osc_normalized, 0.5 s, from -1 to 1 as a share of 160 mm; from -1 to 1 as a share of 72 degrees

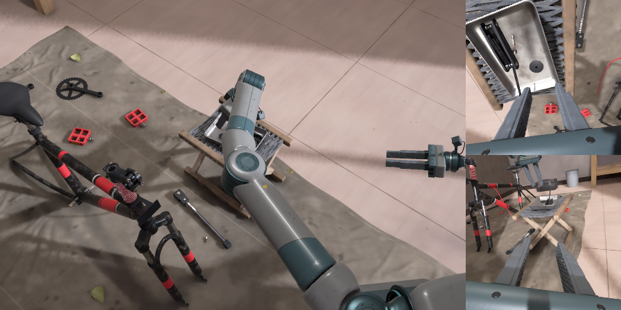R 650 -87 356, 33 91 -26, 85 -41 -33, 45. L 846 449 384, 25 29 -92, -69 72 3, 41. Camera -166 537 1596, 58 -7 -81, -11 -99 1

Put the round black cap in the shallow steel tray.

[0.000, 0.000, 0.000, 0.000, 0.000, 0.000, 0.30, -0.132, -0.024, 0.225, 0.000, 0.000, 0.000, 0.36]
